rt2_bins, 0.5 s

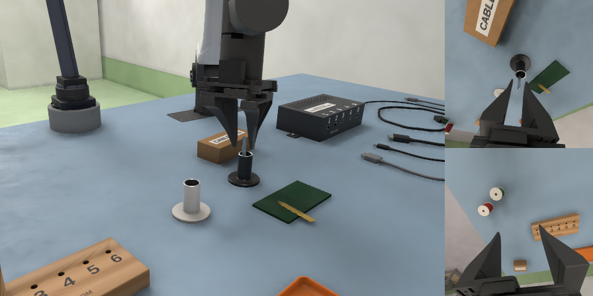R 398 -298 127, 0 -1 -100, -4 100 -1, 75. L 387 114 69, 12 -12 -99, 85 53 4, 23. Camera 760 -247 262, -71 60 -37, 64 77 5

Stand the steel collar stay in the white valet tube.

0 128 128 128 128 128 128 0 127 128 125 128 128 128 236
